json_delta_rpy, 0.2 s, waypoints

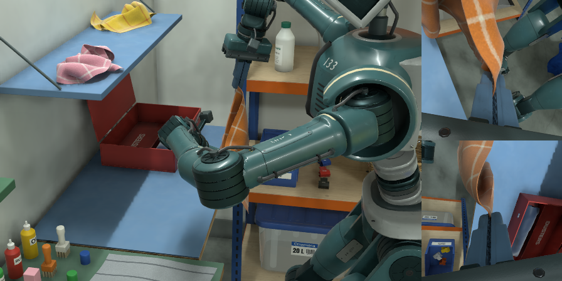R 343 -122 305, 22 -3 -97, 89 43 19, 2. L 347 38 130, -44 -55 -71, -82 57 7, 2. Base. Camera 150 1269 799, 17 -89 -42, -98 -19 0

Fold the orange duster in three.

{"right": {"position": {"x": 2.9, "y": -0.4, "z": -7.9}, "rotation": {"roll": -0.3, "pitch": 3.5, "yaw": -4.0}, "grip": 0.00}, "left": {"position": {"x": -1.0, "y": 16.9, "z": 9.7}, "rotation": {"roll": 5.2, "pitch": -1.3, "yaw": 5.4}, "grip": 0.00}}
